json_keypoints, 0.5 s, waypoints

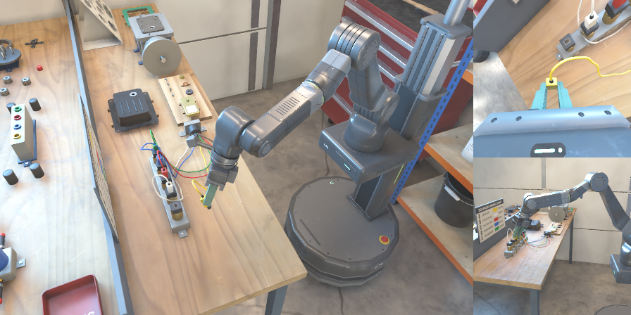R 772 129 163, 39 7 -92, -53 -80 -28, 19. Base. Camera 993 684 932, -33 -61 -72, -88 47 1
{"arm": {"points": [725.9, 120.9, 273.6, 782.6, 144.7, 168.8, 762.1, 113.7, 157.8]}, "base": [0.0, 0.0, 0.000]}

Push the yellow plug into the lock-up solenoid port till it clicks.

{"arm": {"points": [738.4, 75.1, 242.0, 816.0, 78.0, 150.0, 811.9, 58.5, 148.1]}, "base": [0.0, -0.1, 0.000]}
